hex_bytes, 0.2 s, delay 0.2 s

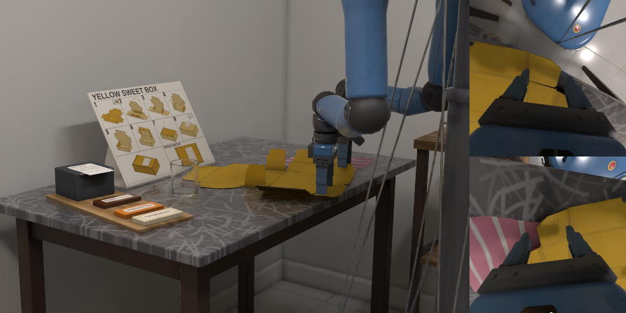R 348 484 2188, -1 100 -5, -31 -5 -95, 70. L 248 485 1884, 1 100 4, -31 4 -95, 70. Base. Camera 1271, 0 21 98, 100 -1 0

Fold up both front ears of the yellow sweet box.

80B8278588007FF80F40080A7E88588178167FD429800800800
